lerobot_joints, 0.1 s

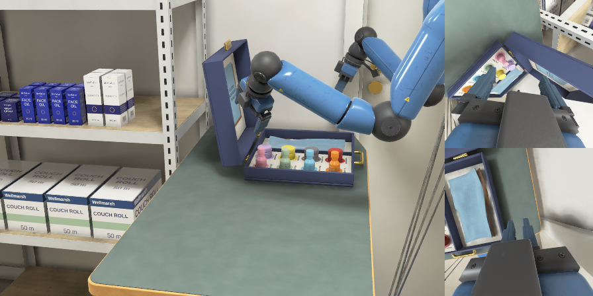R joints 50 -4 124 18 -102 -41, 368 -452 159, 41 -1 -91, -3 -100 0, 20. L joints 0 17 103 39 -96 57, 581 79 229, 30 -63 -72, 60 -47 65, 94. Torso joints 779. Base. Camera 305 1556 661, 22 -92 -33, -97 -23 -2
{"right_j1.pos": 49.8, "right_j2.pos": -4.1, "right_j3.pos": 123.6, "right_j4.pos": 18.0, "right_j5.pos": -102.3, "right_j6.pos": -41.3, "right_grip.pos": 21, "left_j1.pos": 0.4, "left_j2.pos": 16.7, "left_j3.pos": 102.6, "left_j4.pos": 39.2, "left_j5.pos": -95.6, "left_j6.pos": 57.2, "left_grip.pos": 100, "t1.pos": 779.3, "forward.pos": 0.0, "left.pos": 0.0, "turn_left.pos": 0.0}

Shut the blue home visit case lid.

{"right_j1.pos": 49.8, "right_j2.pos": -4.1, "right_j3.pos": 123.6, "right_j4.pos": 18.0, "right_j5.pos": -102.3, "right_j6.pos": -41.3, "right_grip.pos": 21, "left_j1.pos": 2.2, "left_j2.pos": 19.8, "left_j3.pos": 97.8, "left_j4.pos": 44.2, "left_j5.pos": -97.4, "left_j6.pos": 61.7, "left_grip.pos": 100, "t1.pos": 779.3, "forward.pos": 0.0, "left.pos": -0.1, "turn_left.pos": 0.0}
